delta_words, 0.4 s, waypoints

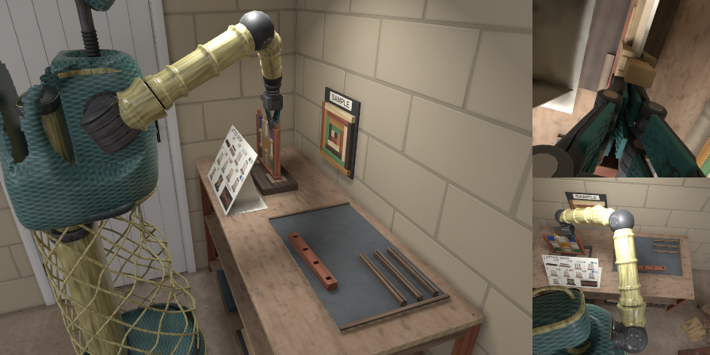R 21 568 1676, -1 100 0, 95 0 32, 2. Base. Camera 1670, -1 44 90, 100 2 0

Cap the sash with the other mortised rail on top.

R right 0 open 58 B500500500
